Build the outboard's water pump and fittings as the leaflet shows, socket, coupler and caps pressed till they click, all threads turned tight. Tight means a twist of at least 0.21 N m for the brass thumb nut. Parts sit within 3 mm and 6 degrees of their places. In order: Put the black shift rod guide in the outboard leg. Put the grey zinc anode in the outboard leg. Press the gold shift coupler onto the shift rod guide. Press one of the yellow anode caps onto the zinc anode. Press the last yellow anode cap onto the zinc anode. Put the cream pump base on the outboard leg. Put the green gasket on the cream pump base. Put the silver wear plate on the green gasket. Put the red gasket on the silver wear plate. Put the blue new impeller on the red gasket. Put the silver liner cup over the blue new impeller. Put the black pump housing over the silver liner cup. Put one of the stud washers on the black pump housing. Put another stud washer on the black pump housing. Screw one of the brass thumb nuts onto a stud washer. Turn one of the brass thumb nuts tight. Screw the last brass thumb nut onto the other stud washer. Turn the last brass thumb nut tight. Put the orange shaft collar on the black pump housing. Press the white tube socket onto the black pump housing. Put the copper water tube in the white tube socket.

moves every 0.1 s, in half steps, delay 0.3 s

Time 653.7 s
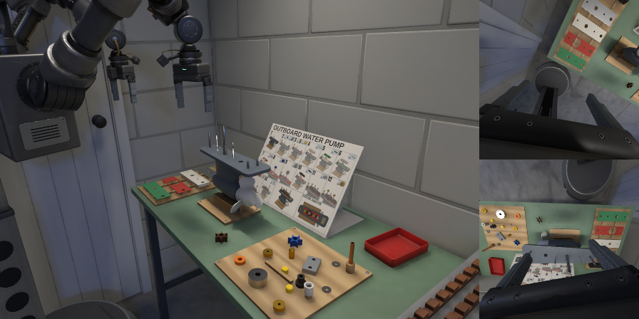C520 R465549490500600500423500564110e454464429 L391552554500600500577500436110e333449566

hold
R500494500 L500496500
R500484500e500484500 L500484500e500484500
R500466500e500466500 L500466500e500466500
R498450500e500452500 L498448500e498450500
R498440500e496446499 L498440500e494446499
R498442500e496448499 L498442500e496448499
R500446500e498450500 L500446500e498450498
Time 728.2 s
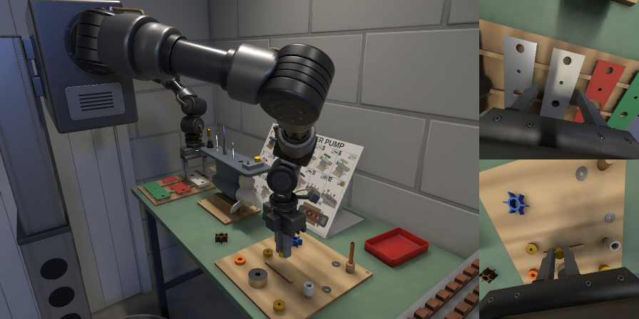C520 R524629429501600501558500419017e525519382 L449636572500600501419500441074e414525602

R471414576
R470414581
R470416581
R468420583
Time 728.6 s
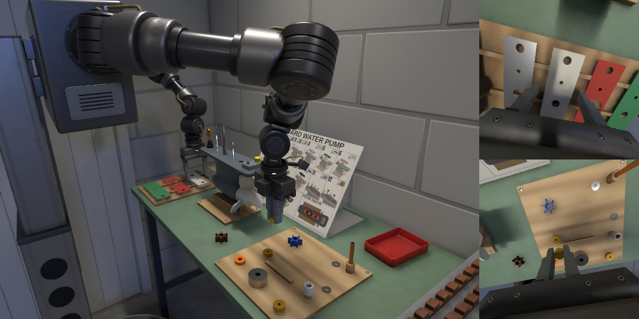C520 R519611443501600500558500419017e529511391 L448636572500600501419500441074e414525602

R468422585e512446589 Le500500500
R467424589e508432600
R467428589e500422604
R468438585e494436594
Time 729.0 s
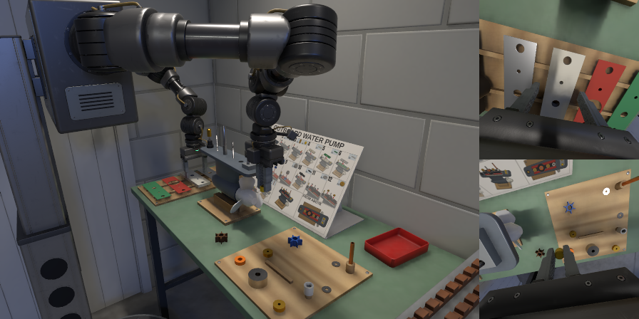C520 R514598456501600500558500419017e532505402 L449636572500600501419500441074e414525602

R469452579500500502500e490456583
R475476563
R482498548
R490514526
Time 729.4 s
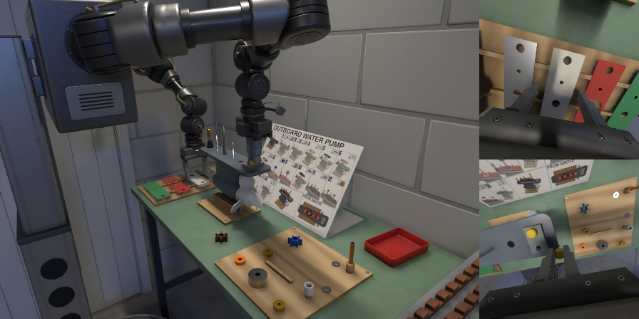C520 R508585473501600500558499419017e532492421 L448636572500600500419500442074e414525602

R498520513
R500516502
hold
hold
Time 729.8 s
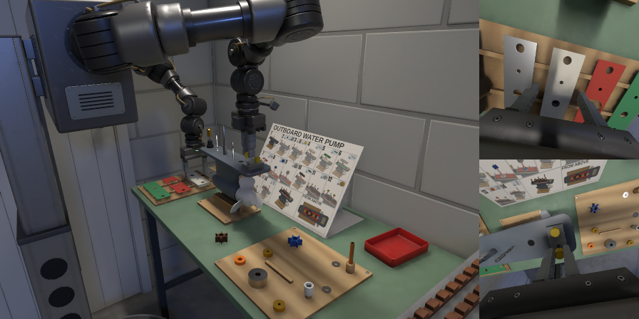C520 R505584481500600500558500419017e531490432 L448636572500600501419500441074e414525602

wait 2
L500504498
L499508496
L499512496
L500512498
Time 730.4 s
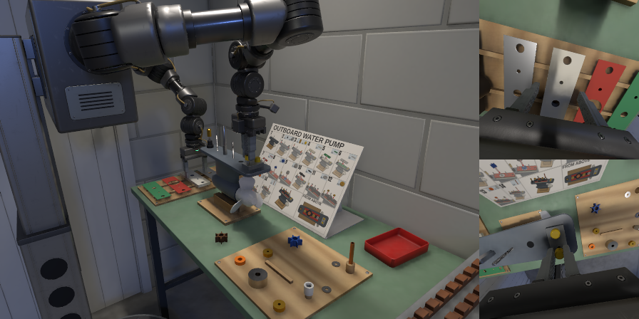C520 R505586481500600500558500419017e531492432 L448636572500600501419500442074e414525602

L500512500
L500512500
L500512500
L500512500
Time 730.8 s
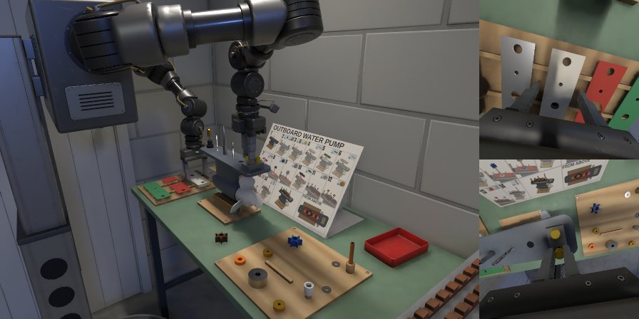C520 R505586481500600500558500419017e531492432 L448638572500600501419500441074e414527601

L500512500
L500512500
hold
hold
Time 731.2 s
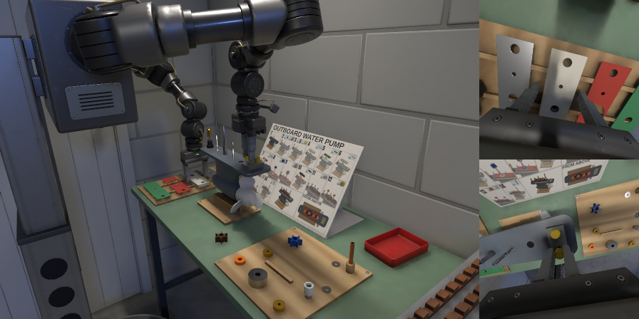C520 R505586481500600500558500419017e531492432 L449640572500600501419500441074e414529601

hold
L500500500500502500474
hold
hold
L500498500
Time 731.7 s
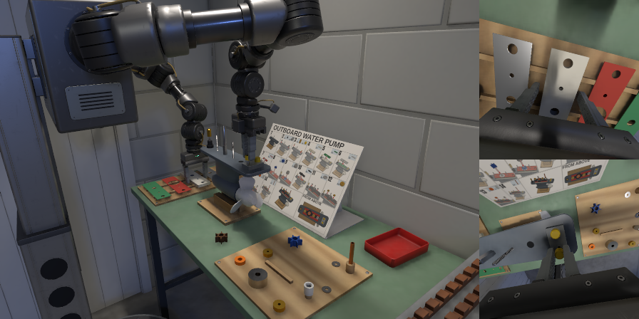C520 R505586481500600500558500419017e531492432 L449642572500600501419500442074e414530600

hold
hold
hold
hold
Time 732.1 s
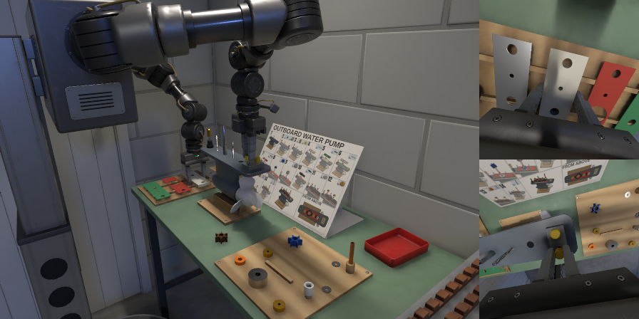C520 R505586481500600500558500419017e531492432 L449642572500600500418500442057e414530600

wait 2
R498502500
R498506500
R500508500
R500510498
R500510498
R500512498
R500510500
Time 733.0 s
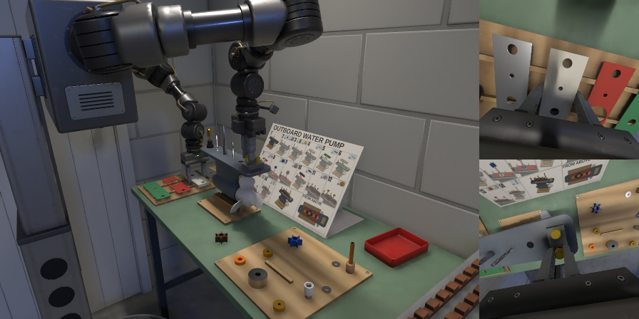C520 R505587481500600500558500419017e531492432 L449641572500600500418500442057e414530600

R500510500
R500510500
R500510500
R500514500
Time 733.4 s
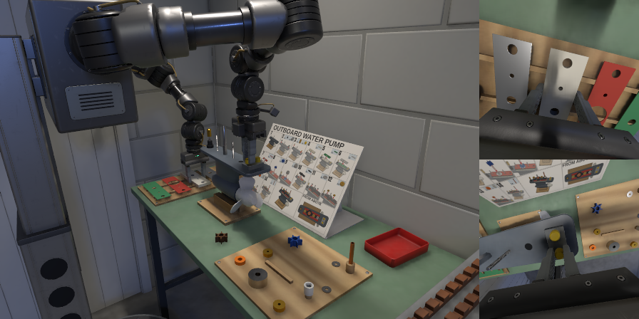C520 R505589481500600500558500419017e531494432 L449641572500600500418500442057e414530600

R500516500 L500500500
R500520500
R500524500
R502500502
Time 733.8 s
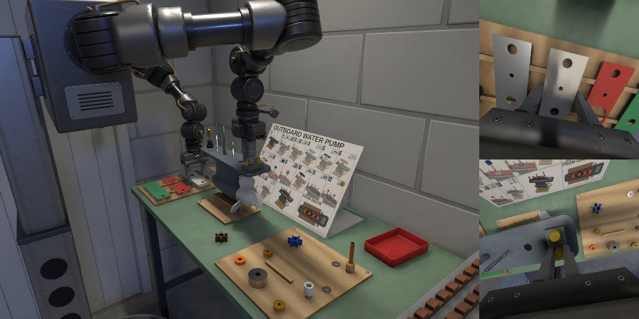C520 R505590481500600500558500419017e531495433 L448641572500600500418500442057e414530600

R500498500
L502500500
hold
hold
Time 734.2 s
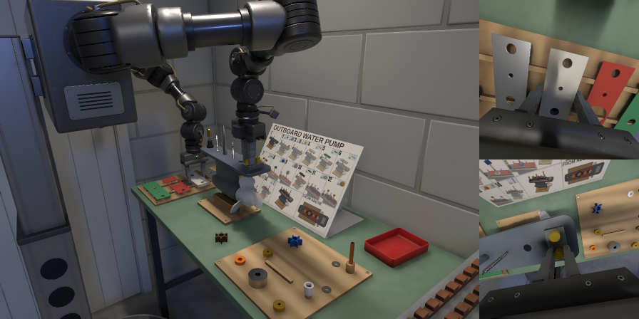C520 R505590481500600500558500419017e531495433 L448642572500600500418500442057e414530600

hold
R500500500
hold
hold
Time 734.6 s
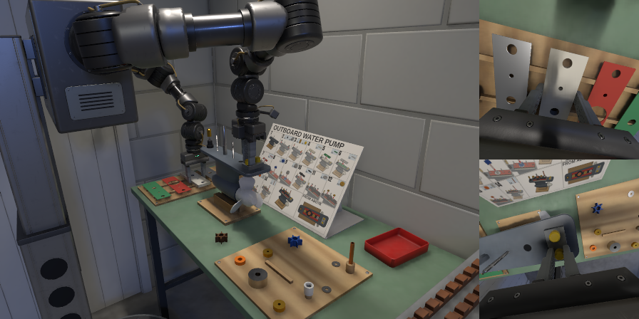C520 R505590481500600500558500419017e531495432 L448642572500600501418500442057e414530600

hold
R500498500500500500512 L500490500
R500496500 L500476500
R500488500 L502448500
R500478500 L500424500
R502460498500504500500 L502398498
R505444493500508500500e496446489 L501382496e496414523
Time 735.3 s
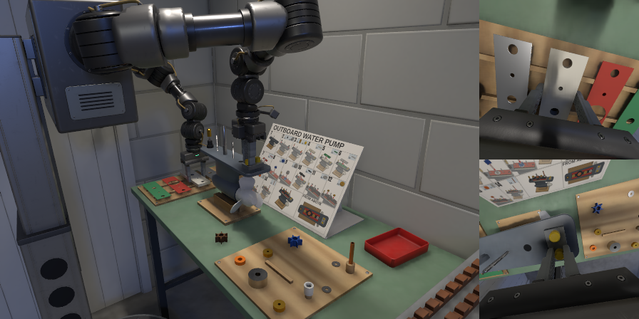C520 R505590481500600500558500418019e531495432 L448640572500600500418500442057e414529601

R515442483500510500500e494434477 L505372491e501408516
R530456472498510500500e496446464 L508372488e501408508
R546486459498512500500e504480444 L513372481e507410503
R558516451500514500529e507510436 L516374475e514410498
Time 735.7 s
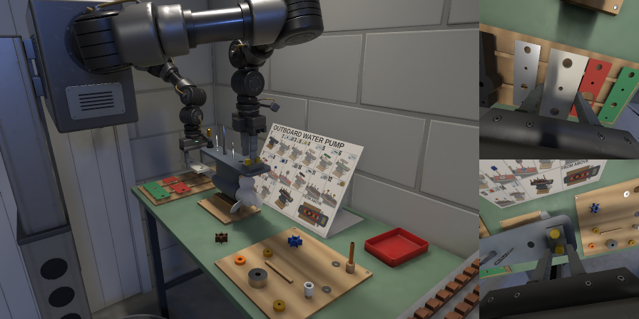C520 R506582481500600500555500417029e530486430 L449620571500600500418501442057e413513606

R565548444500516500500 L523376468e518412487
R567570441500516500500 L526378461e519412482
R564582446500518500500 L530382454e527410471
R558590449500518500500 L535388445e537398455
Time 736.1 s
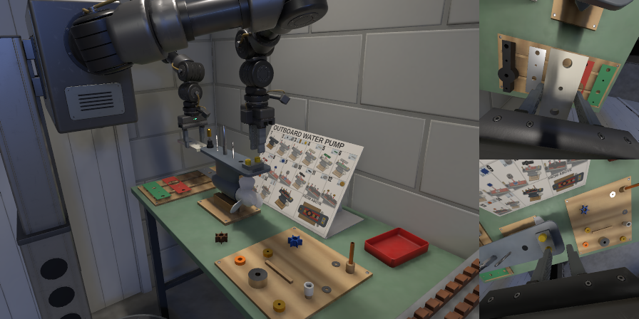C520 R513579474500600500550500413029e531484422 L451599569500600500418500442057e414500606

R553594456500518498500 L541396436e543400444
R549600457500518498500 L548404427e548414437
R544602462500518498500 L554416417e551436432
R539604467502518500500 L557428411e556448425
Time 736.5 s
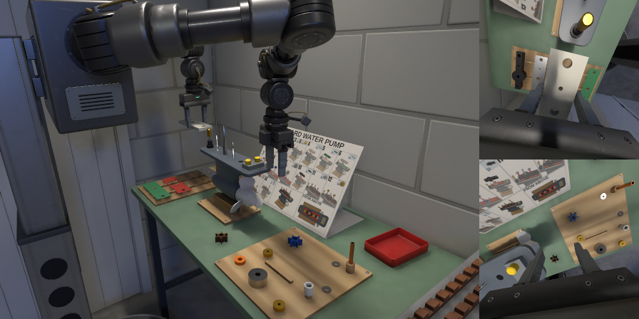C520 R525594464499600500539500408058e532494412 L456577561500600501418500442057e418483601

R532608474502518500500 L562442404e561460418
R524606477502518498500 L565456399e564472412
R516596487500516498500 L569474394e566486405
R509578494500512498500 L569488394e566496401
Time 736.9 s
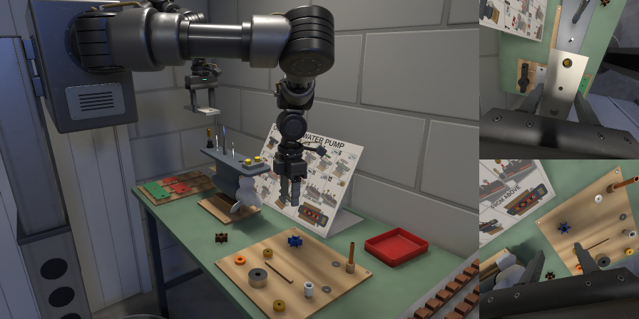C520 R534615456499600500527500404058e532510408 L467559543500600501418500442057e431467584

R504556499 L569506394e565510397
R500536500 L566524401e561522398
L554542417
R498504502 L540548438500502498500
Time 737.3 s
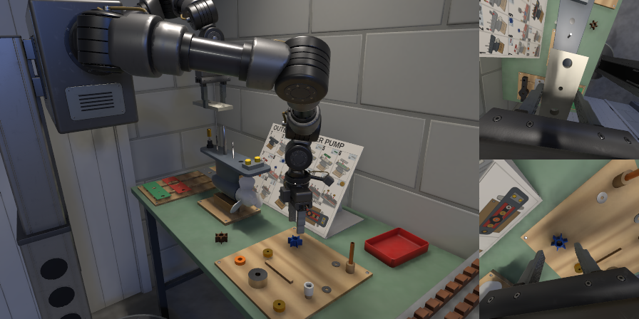C520 R537633454500600499517499402058e531520411 L480555524499600501418500442057e444466565

L522546466
L508534486
L500520500
hold
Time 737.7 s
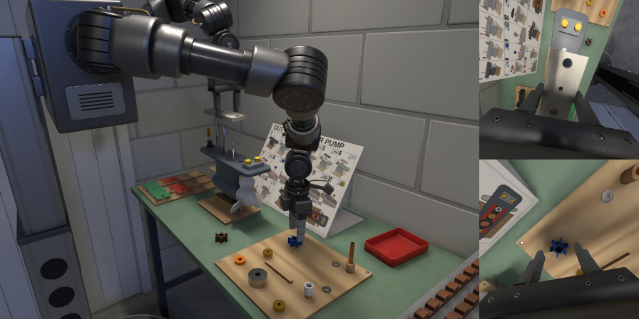C520 R538636454500600500517500401058e530522412 L490562509499600500418500443057e452473551

hold
hold
hold
L500500500
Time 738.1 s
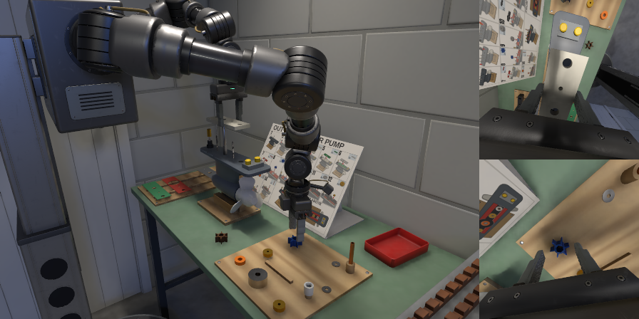C520 R537636454500600500517500401058e530522412 L490566508500600500418500443057e453475551

L500504498500498500500
L498508498
L498510498
L500512500
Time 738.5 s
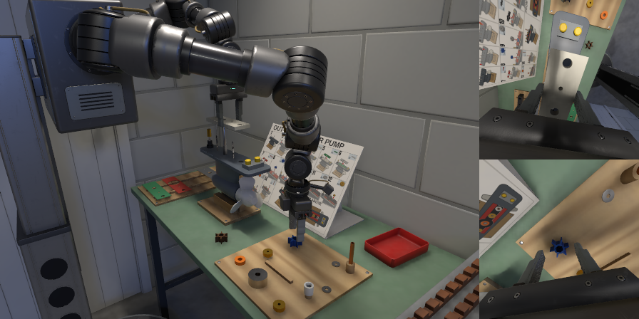C520 R537636454500600500517500401058e530522411 L491566508500600500418500443057e453475551

L500512500
L500512500
L498512500
L498512500
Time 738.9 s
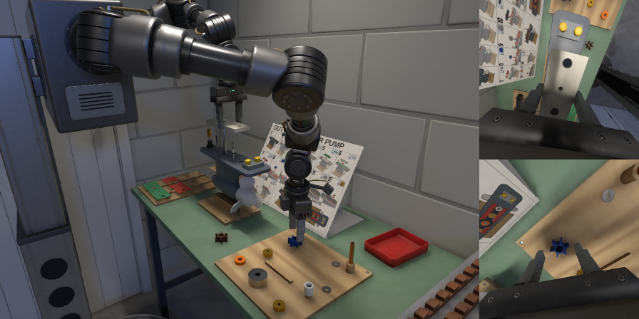C520 R537636454500600500517500401058e530522411 L490568508500600500418500442057e453476551

L498512500
L500510500
L500510500
L500512500
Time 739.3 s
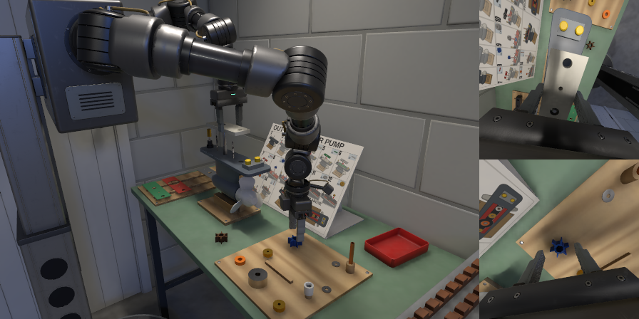C520 R537636454500600500517500401058e530522411 L490571508500600500418500442057e454478551

L500512500
L500512500
L500512500
L498512500
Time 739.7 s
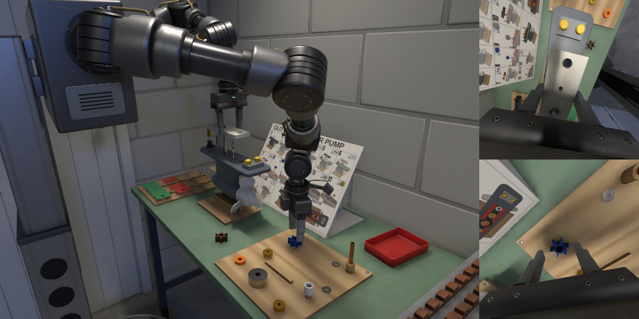C520 R537636454500600500517500401058e530522411 L490573508500600500418500442057e454480551

L498510500
L498510500
L500512500
L500512500
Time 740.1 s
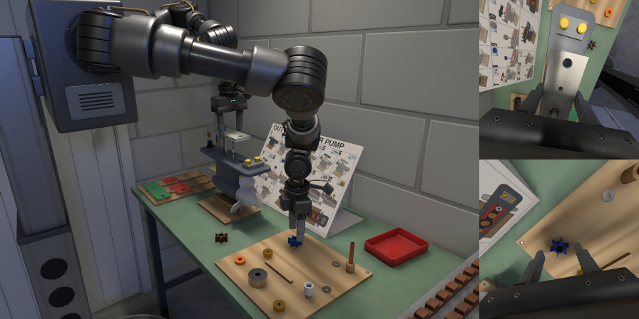C520 R537636454500600500517500401058e530522411 L491576508500600500418500442057e455482551

L500512500
L498512500
L498512500
L498510500
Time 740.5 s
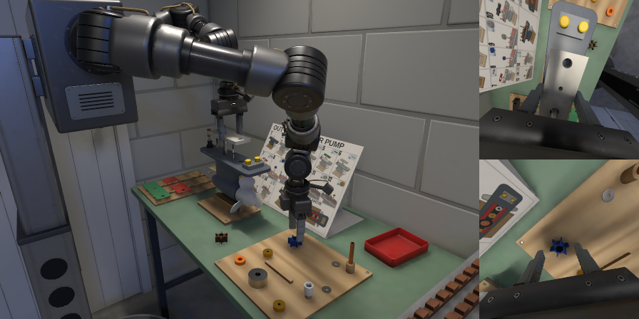C520 R537636454500600500517500401058e530522411 L491578508500600500418500442057e455484551

L500510500
L500512500
L500512500
L498512500
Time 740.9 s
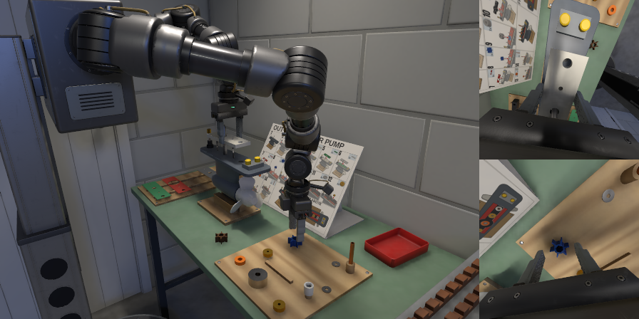C520 R537636454500600500517500401058e530522411 L490581508500600500418500442057e455486551

L498512500
L498512500
L500512500e501502496
L500512500
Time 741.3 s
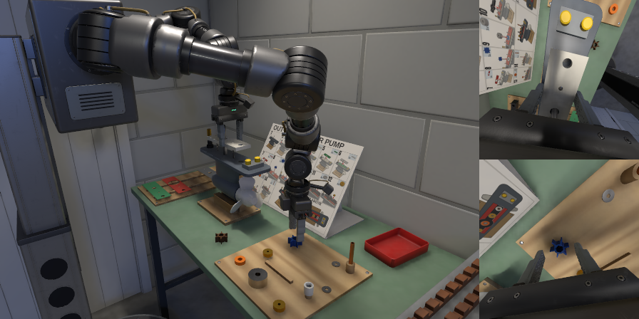C520 R537636454500600500517500401058e530522411 L491583508500600500418500442057e456487551

L500510500
L500510500
L498512500
L498512500
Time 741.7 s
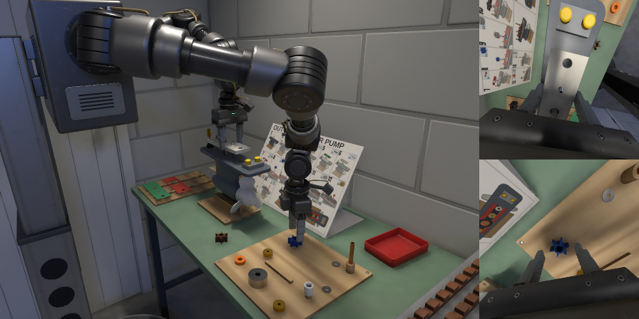C520 R537636454500600500517500401058e530522411 L490585508500600500418500442057e456489550

L498512500
L500512500
L500512500
L500510500
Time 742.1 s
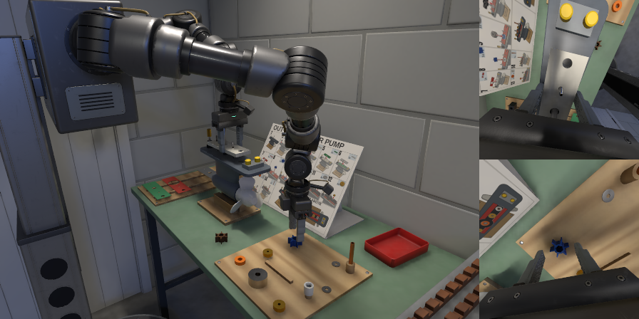C520 R537636454500600500517500401058e530522411 L490588508500600500418500442057e456490550

L500510500
L498512500
L498512500
L498512500
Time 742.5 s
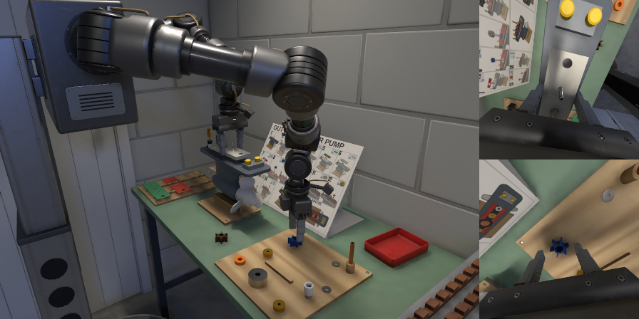C520 R537636454500600500517500401058e530522411 L491590508500600500418500442057e456492550

L500510500
L500506500
L500502500
hold
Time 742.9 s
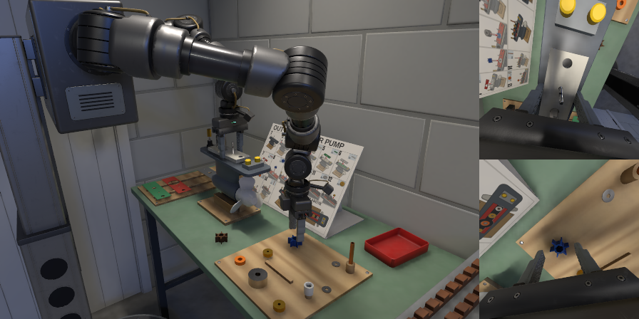C520 R537636454500600500517500401058e530522411 L490593508500600500418500442057e457494550

hold
L500500500500500500511
hold
hold
hold
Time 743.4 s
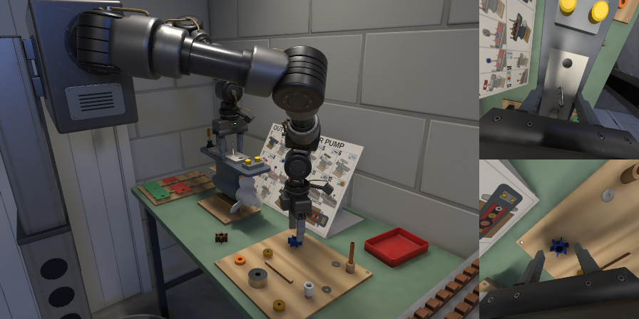C520 R537636454500600500517500401058e530522411 L490594508500600500418500442057e457495549

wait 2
L498492500
L498482500
L497466507
L495448517
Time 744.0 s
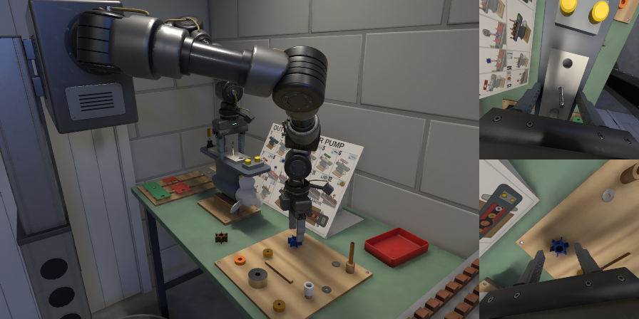C520 R537636454500600500517500401058e530522411 L491594508500600500418500442068e457495549

L485442541
L470448572e466450573
L452468598e454462597
L440490608e447478605
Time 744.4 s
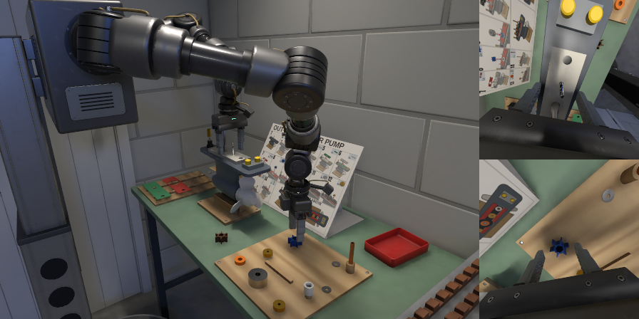C520 R537636454500600500517500401058e530522411 L490588509500600500418500442068e456491551

L427510604498500500505e443496603
L419526595
L411536583
L405544574
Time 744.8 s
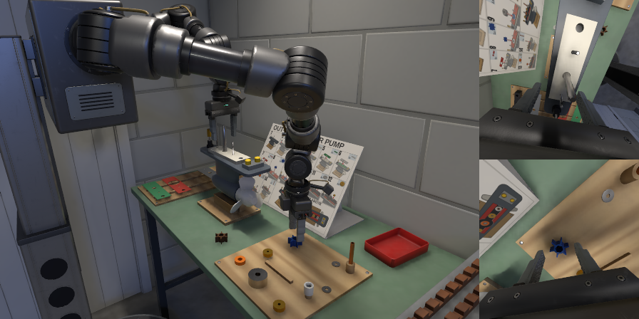C520 R537636454500600500517500401058e530522411 L483581525500600500418500442068e448484567

L399552562
L397558551e446540564
L397564539e454544551
L395568529e459554542
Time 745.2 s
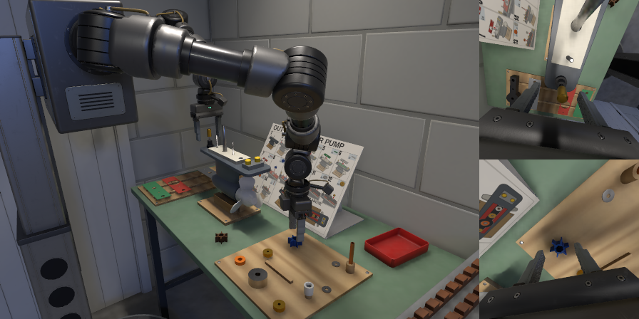C520 R537636454500600500517500401058e530522411 L466587541500600500418500442073e437487585

L394572519
L394574511
L397576502e449602531
L401580493500498500500e451608523
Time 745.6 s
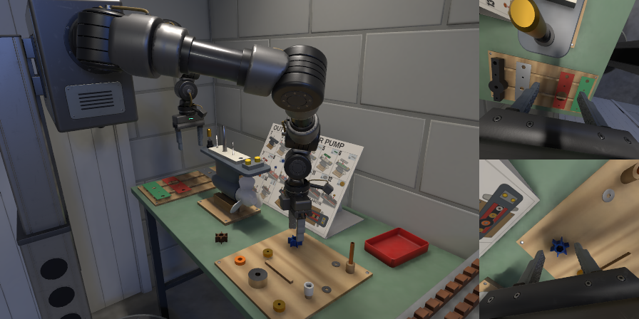C520 R537636454500600500517500401058e530522412 L447599549500600500418500442073e427495596

L406586488e446618514
L414592483e438624507
L430592482
L451590486
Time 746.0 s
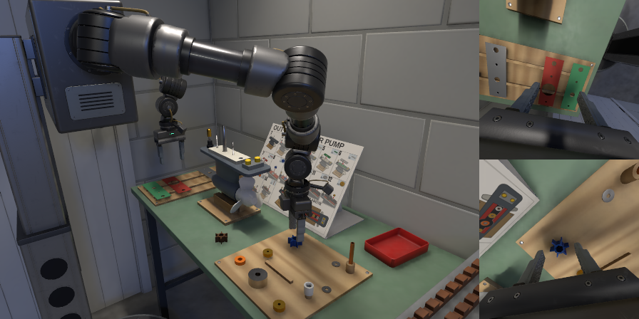C520 R537636454500600500517500401058e530522411 L428613550500600500419500442073e418513602

L474574492
L489552496
L498530498
hold
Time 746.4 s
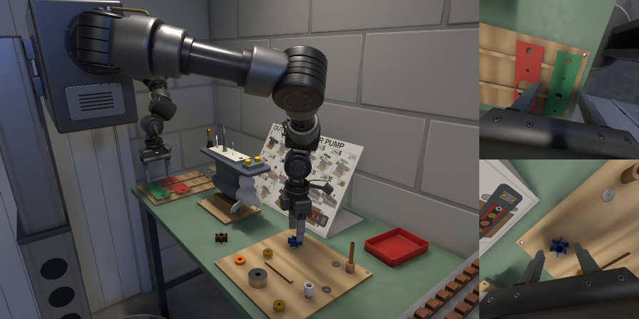C520 R537636454500600500517500401058e530522411 L414631547500600500419500442073e407534603

hold
hold
L500500500
L500504500
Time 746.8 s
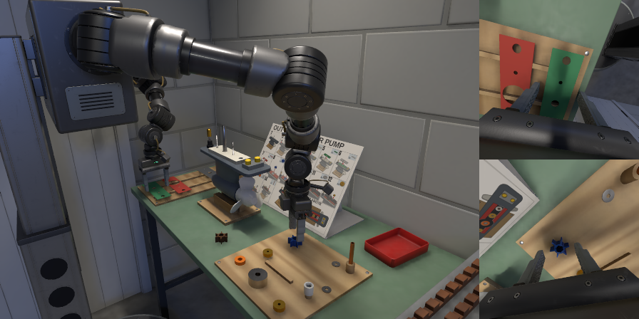C520 R537636454500600500517500401058e530522411 L412638546500600500419500442073e404540602

L500508498
L500510498
L500510498
L500510500
L500510500
